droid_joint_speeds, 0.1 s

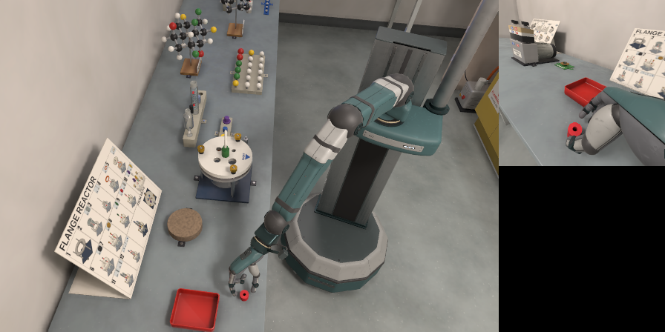R joints 23 73 67 -8 44, 773 -264 35, 45 26 -85, 55 -83 3, 26, tips 15 19 124, 15 75 126, 7 43 74. Torso joints 700. Base. Camera 1262 -127 1173, -64 -20 -74, -35 93 5

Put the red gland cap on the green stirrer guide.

[0.00, 0.13, -0.09, -0.04, 0.00, 0.73, 0.000, 0.000, 0.000, 0.000, 0.000, 0.000, 0.000, 0.000, 0.000, 0.000, 0.000, 0.000, 0.00]
